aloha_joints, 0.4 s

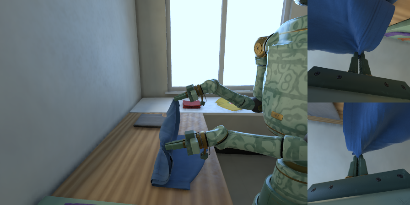R joints -3 5 11 125 163 59 151, 486 -359 1050, 91 -23 -35, 11 94 -33, 3. L joints 27 1 -50 69 -47 -39 91, 588 -14 937, 95 -21 -22, 21 98 0, 6. Torso joints 437. Base. Camera 676 620 1298, -5 -96 -26, -100 7 -5
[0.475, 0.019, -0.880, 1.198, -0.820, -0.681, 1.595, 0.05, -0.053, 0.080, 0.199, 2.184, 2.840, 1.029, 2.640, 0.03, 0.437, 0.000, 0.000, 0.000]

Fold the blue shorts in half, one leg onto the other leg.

[0.461, 0.005, -0.940, 1.041, -1.348, -0.725, 2.151, 0.04, -0.231, 0.084, 0.172, 2.163, 2.861, 0.644, 2.732, 0.00, 0.436, 0.000, 0.000, 0.000]
